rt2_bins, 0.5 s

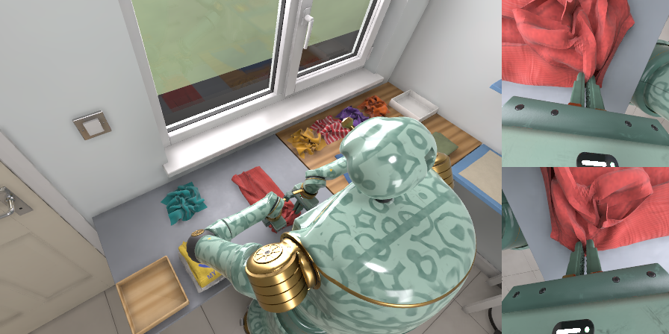R 307 -126 18, 0 21 -98, 100 1 0, 6. L 302 -3 18, 0 -20 -98, -100 -1 0, 5. Base. Camera -39 389 1049, 50 -36 -79, -54 -84 5

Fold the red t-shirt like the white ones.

0 131 129 150 128 128 130 244 131 128 150 127 128 130 255 128 128 128
